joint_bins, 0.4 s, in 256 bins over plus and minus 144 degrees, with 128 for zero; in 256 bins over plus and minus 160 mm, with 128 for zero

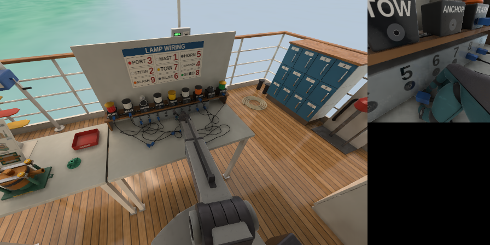R joints 16 73 193 -7 -21 63, 845 -208 16, 55 32 -77, 50 -86 0, 14, tips 14 24 122, 15 70 123, 6 36 86, -9 31 78, -18 33 70. Torso joints 674. Base. Camera 27 135 836, 64 -31 -71, -44 -90 0

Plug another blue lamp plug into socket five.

128 128 128 128 128 128 17 129 133 128 128 122 127 128 128 128 128 128 128 128 128 128 128 128 128 128
